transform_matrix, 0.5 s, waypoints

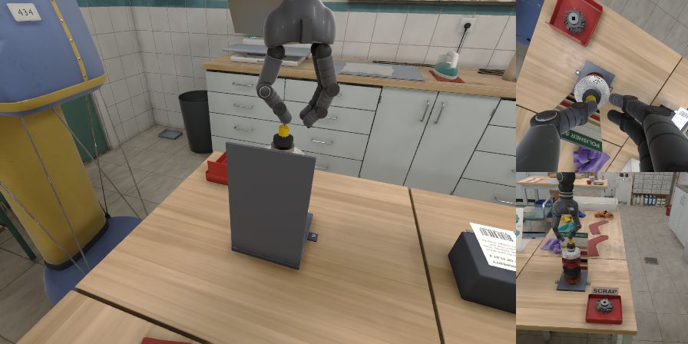R 918 -257 287, 5 1 -100, 95 30 5, 17, tips 0 -19 175, 15 21 178, -15 20 178. Camera 952 -726 460, -18 82 -54, 97 22 1
matrix: -0.302 0.952 0.050 0.918 0.953 0.302 0.010 -0.257 -0.005 0.051 -0.999 0.287; gripper: 0.017; thumb: 0.000 -0.019 0.175; index: 0.015 0.021 0.178; middle: -0.015 0.020 0.178

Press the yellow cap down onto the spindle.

matrix: -0.303 0.951 0.053 0.919 0.953 0.303 0.012 -0.257 -0.005 0.054 -0.999 0.276; gripper: 0.022; thumb: 0.000 -0.025 0.178
